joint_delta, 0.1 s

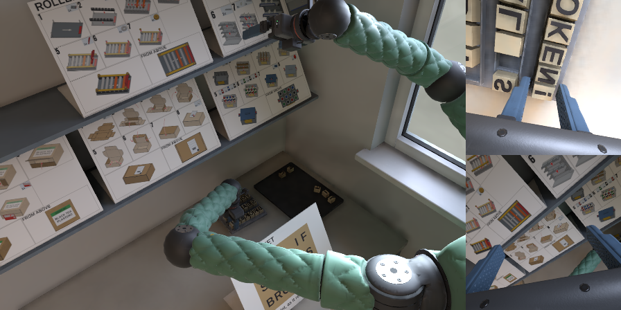R joints 115 -14 -52 80 56 -92 86, 590 440 945, 69 52 -51, 29 -84 -46, 110. L joints 80 64 -108 90 84 -63 -37, 748 547 34, 0 0 -100, -91 -42 0, 36. Torso joints 871. Base. Camera -372 644 1442, 74 -8 -67, -15 -99 -5

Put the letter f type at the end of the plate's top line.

L504504503505500494501500 B500500500
